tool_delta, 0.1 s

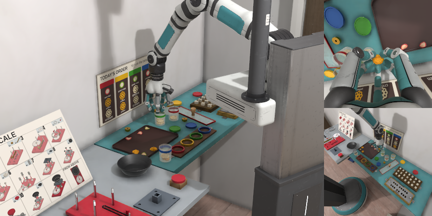R -29 870 2009, -1 100 0, -97 0 25, 27, tips 0 -21 146, 20 -7 146, 13 17 146, -13 17 146, -21 -7 146. Base. Camera 971, 0 40 92, 100 1 0

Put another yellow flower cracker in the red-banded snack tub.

R450478501500500496485t500501500i496502498m499497499r502497498l503501498 B500500500
